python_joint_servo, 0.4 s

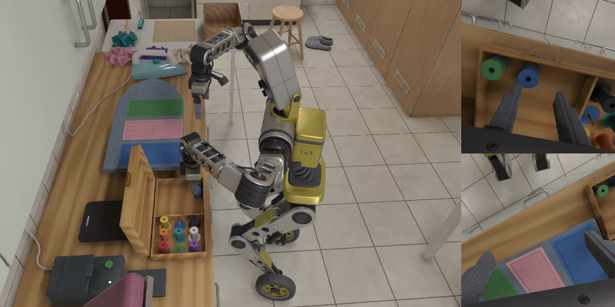R joints 142 1 -100 73 -37 98 -109, 336 59 260, 0 0 -100, 0 100 0, 110. L joints -10 120 22 127 119 -81 58, 313 296 82, 0 1 -100, -26 97 1, 40. Torso joints 306. Base. Camera 51 1153 1128, 11 -70 -70, -98 -18 3
right.servo_j([2.485, 0.009, -1.745, 1.274, -0.654, 1.709, -1.895])
right.gripper.move(0.110)
left.servo_j([-0.167, 2.088, 0.381, 2.225, 2.083, -1.411, 1.016])
left.gripper.move(0.040)
torso.move(0.306)
base.move(0.000, 0.000, 0.000)

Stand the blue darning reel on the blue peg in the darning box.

right.servo_j([2.485, 0.010, -1.745, 1.275, -0.654, 1.708, -1.895])
left.servo_j([-0.255, 2.119, 0.379, 2.291, 2.032, -1.290, 1.091])
